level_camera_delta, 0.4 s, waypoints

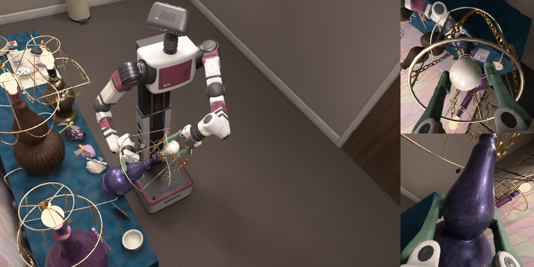R -147 1288 761, 28 -14 -95, -73 -68 -11, 87. L 25 1101 789, -67 73 -9, 72 63 -30, 68. Camera 1460, 10 78 62, 99 -12 0

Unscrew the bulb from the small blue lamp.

R502496502500500501490 L509490504473529497501
